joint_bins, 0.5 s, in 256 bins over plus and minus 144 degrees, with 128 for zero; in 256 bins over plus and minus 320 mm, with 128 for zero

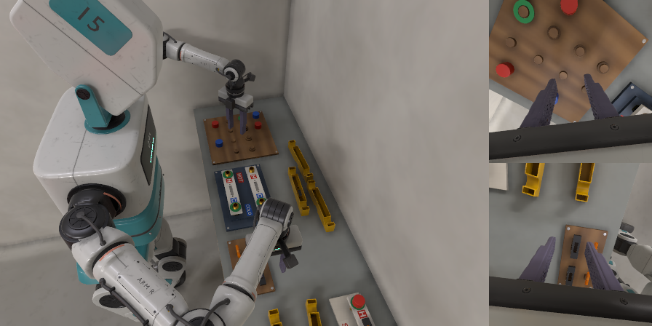R joints 88 50 -95 111 -93 85 -36, 427 -217 108, 0 0 -100, -99 -12 0, 53. L joints 69 79 -78 110 -96 83 -101, 388 406 79, 0 -1 -100, 75 -66 0, 49. Torso joints 388. Base. Camera 325 -643 991, 6 68 -73, 99 -10 -2

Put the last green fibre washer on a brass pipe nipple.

128 128 128 128 128 128 128 106 131 128 125 106 132 125 107 97 128 128 128 128
